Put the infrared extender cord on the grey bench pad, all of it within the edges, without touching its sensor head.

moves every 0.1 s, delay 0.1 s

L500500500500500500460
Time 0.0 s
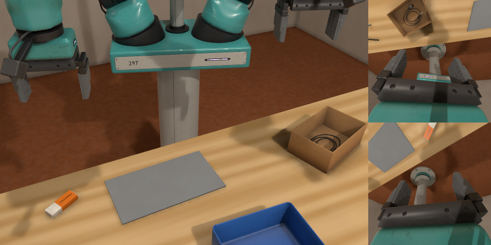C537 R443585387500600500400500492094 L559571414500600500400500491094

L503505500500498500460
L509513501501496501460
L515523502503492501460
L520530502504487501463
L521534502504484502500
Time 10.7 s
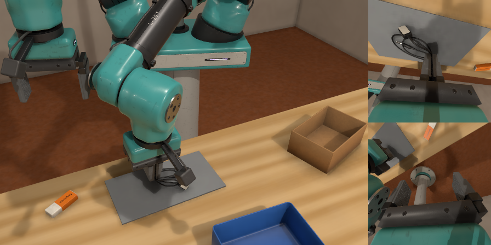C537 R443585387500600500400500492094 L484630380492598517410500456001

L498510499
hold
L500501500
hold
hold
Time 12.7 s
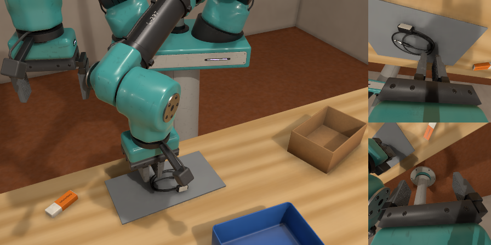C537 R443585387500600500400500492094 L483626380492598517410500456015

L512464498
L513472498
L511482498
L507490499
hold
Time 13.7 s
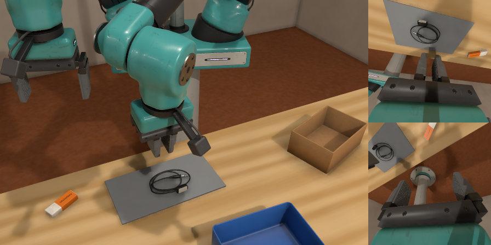C537 R443585387500600500400500492094 L489610378492598517410500456015

hold
hold
hold
hold
hold
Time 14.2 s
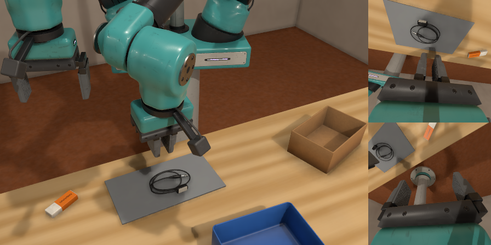C537 R443585387500600500400500492094 L489611378492598517410500456015

done
